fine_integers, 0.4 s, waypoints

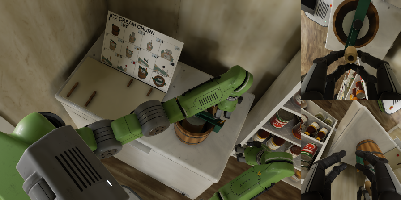R 580 -242 261, 27 36 -89, -80 60 0, 21, tips 18 -19 147, 18 19 147, -18 19 147, -18 -19 147. L 633 -77 303, 0 -1 -100, 87 50 -1, 22, tips 19 19 146, 18 -19 146, -18 -5 146, -18 6 146. Base. Camera 97 -167 1370, 32 29 -90, 66 -75 0
58020,-24180,26122,-12089,24226,2853,2140,1842,-1871,14658,1842,1869,14659,-1842,1882,14667,-1842,-1893,14682,63276,-7697,30254,15743,27125,-189,2213,1864,1881,14615,1842,-1932,14648,-1842,-486,14578,-1842,569,14576,0,0,0

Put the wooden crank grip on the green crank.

58032,-24207,26110,-12092,24228,2844,2149,1842,-1880,14657,1842,1881,14654,-1842,1959,14646,-1842,-1921,14691,63063,-7630,26434,15742,27118,-191,754,1861,506,14049,1842,149,13861,-1842,1242,13655,-1842,-1220,13640,5,-4,-2
